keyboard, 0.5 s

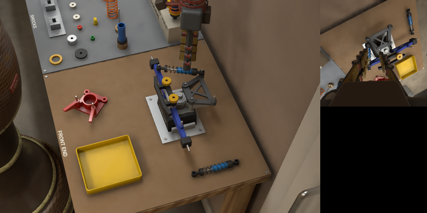R 99 1022 883, -1 98 -19, -10 -19 -98, 33. Camera 1191, 2 82 58, 100 -2 0

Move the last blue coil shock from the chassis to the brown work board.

> a6 f13 w17 e1
